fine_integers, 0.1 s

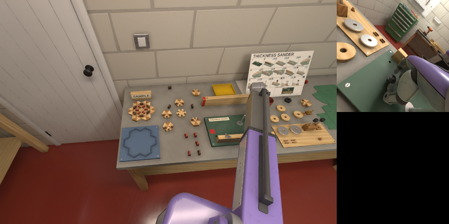R 693 -138 29, 1 0 -100, -82 -58 -1, 16, tips 17 23 104, 17 72 105, 6 36 87, -9 32 79, -18 32 71. Base. Camera 27 195 831, 57 20 -80, 33 -94 0
69334,-13764,2890,-27894,14434,-164,1585,1661,2333,10421,1695,7234,10540,631,3601,8687,-881,3185,7889,-1824,3241,7054,0,0,0

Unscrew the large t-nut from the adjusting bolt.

69294,-13775,2852,-27881,14416,29,1569,1658,2341,10420,1691,7206,10536,583,3606,8616,-881,3172,7840,-1786,3281,7073,-5,-1,-2
